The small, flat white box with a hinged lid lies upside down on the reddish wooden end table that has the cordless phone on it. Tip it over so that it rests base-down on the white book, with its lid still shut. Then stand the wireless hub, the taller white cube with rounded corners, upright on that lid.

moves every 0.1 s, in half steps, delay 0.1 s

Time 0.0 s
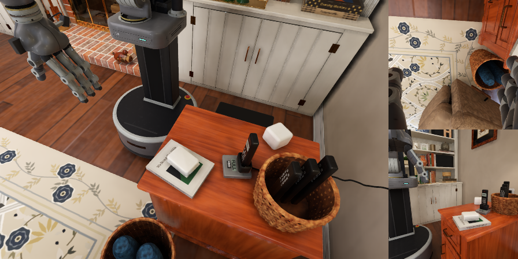C550 R407594373500600500594500465153t500408676i530590678m500590678r470590678e423480459

hold
Ri500503499r500503499
Ri500513494r500513494
Ri500520490r500520490
Ri500527483r500527483
Ri500521485r500521485
Ri500513490r500513490
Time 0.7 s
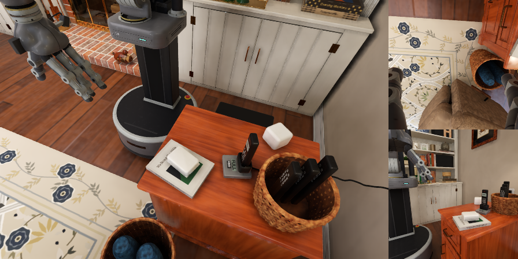C550 R407594373500600500593500465153t500407676i530618663m500590678r470618663e423480459

R500500500i500507494r500507494
hold
Rt500501500i500501499m500499500r500501499
R513504496500502500500t500509500m500491500
R534512492501504499500t500512500m500488500
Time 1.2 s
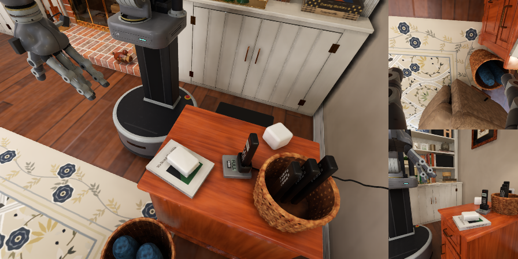C550 R408594372500600500593500464153t500408676i530625657m500589678r470625657e423480459

R560524484503506497500t500511499m500489499
R581532477504508499500t500509499m500490499
R592536474504510499500t500507500m500496500
R595536475503510497500t500500501
R594536476503510497500t500505502i500496503m500485502r500496503
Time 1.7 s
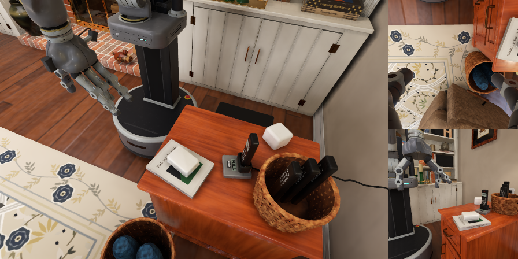C550 R430603366502600504590500456127t500423676i530625657m500574678r470625657e427484449

R594538476503510497500t500500499i500500499m500498500r500500499
R594538476503508497500t500503499i500501499r500501499
R592538474503508497500t500509500i500500501m500490500r500500501
R592538474501510496500t500501499i500501500m500503499r500501500
R594540476501510496500
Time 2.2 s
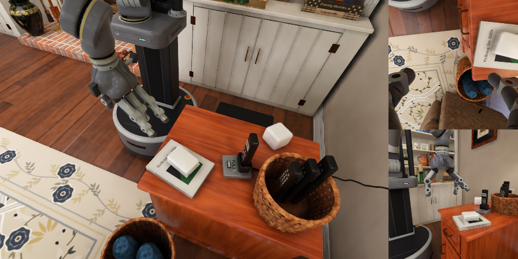C550 R457614359505600507585500448111t500429677i530624658m500563679r470624658e435493436

R592540477503510497500m500508499
R591542476503510497500t500499500
R589544474501510496500
R589546474501510496500
R587550477501510496500
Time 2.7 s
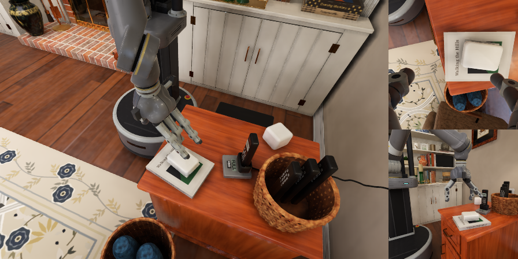C550 R483626353508599511579500439122t500426676i530625657m500571678r470625657e447506424

R581554477501508496500
R561550483500508497500
R537542489500506497500
R514526495
R503510497
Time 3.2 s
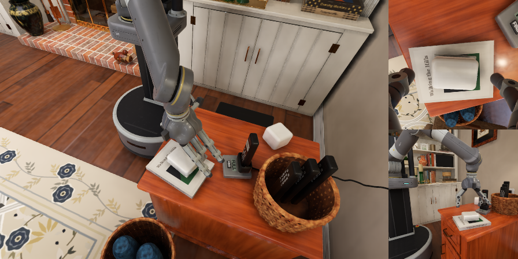C550 R497638349510599512576501435122t500426676i530625657m500571678r470625657e454517417

hold
R499498501500500500500
R497500500
Rt500502500m500499500
R493508493503500497500t500503500m500497500
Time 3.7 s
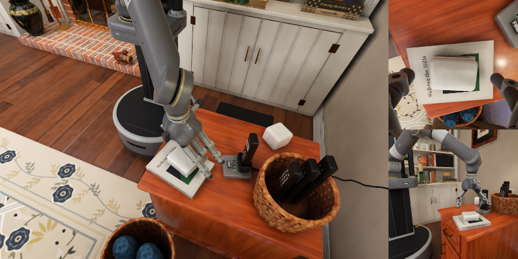C550 R497638349510599512576500435121t500427676i530625657m500571678r470625657e454518417

R483520480509500492500t500505501i500497502m500494501r500497502
R476536470513500487500t500501500i500500499m500498500r500500499
R474548467516500485500t500503501i500498501m500495501r500498501
R479550473516500485500t500501500i500503498m500500499r500503498
R486546483513500487500i500501500m500496500r500501500
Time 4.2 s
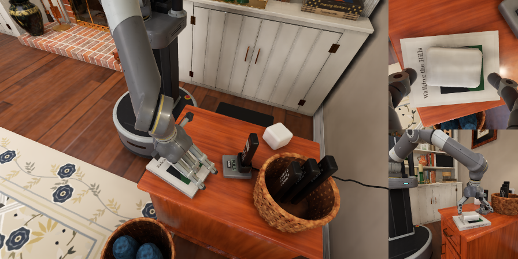C550 R492647342519595523576500435113t500430676i530623658m500566679r470623658e449531409

R493534493509500492500t500502500i500494505m500495500r500494505
R497522497504502496500t500500499i500499500m500499500r500499500
R499512499t500503500i500499500m500495500r500499500
R500504500500500500500i500505496m500502500r500505496
R500500500t500502500m500502500
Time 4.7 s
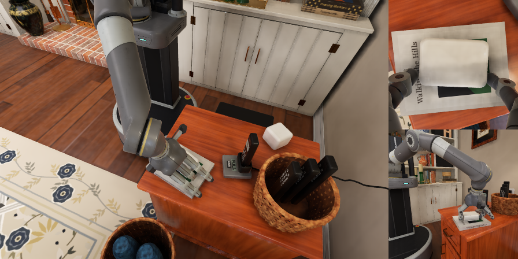C550 R491654341524593528576500434106t500432676i530622659m500561678r470622659e446543404

Rm500499500
Rt500505500m500496500
hold
Rt500505500m500495500
Rm500496500
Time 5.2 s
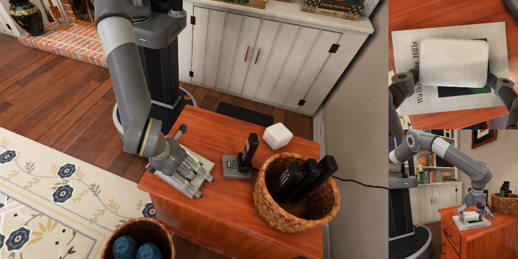C550 R491654341524593528576500435099t500437676i530625657m500559678r470625657e446544404

Rm500501500
Rt500501500i500499501m500496500r500499501
Ri500495504m500495500r500495504
Rt500502500i500494505m500493500r500494505
Rt500503500i500494505r500494505
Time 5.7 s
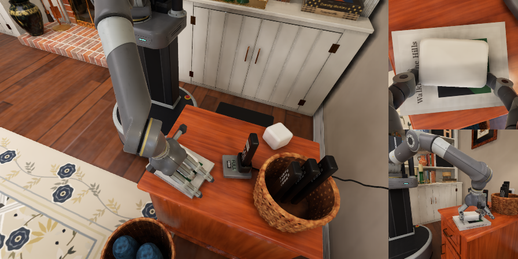C550 R491654341524593528576500435097t500437676i530621661m500558678r470621661e447544404

Rt500504500i500492506r500493506
Rr500493505
Ri500495504r500497502
Ri500495503
R500494500i500497502r500497502
